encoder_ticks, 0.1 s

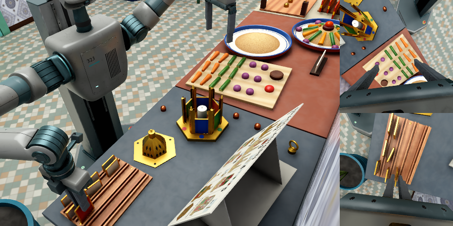R joints 127 63 -119 100 -74 92 -71, 557 -453 70, 0 0 -100, 97 25 0, 14. L joints 151 51 -124 105 -52 98 -65, 482 338 242, 0 0 -100, -94 34 0, 128. Torso joints 486. Base. Camera 1076 -572 794, -53 52 -67, 75 66 -8
3491,2770,695,3188,1208,3090,1237,14,3766,2628,632,3245,1452,3159,1314,128,486,0,0,2048

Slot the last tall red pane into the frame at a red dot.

3487,2772,694,3191,1205,3085,1238,14,3766,2628,632,3245,1452,3159,1314,128,486,0,0,2048
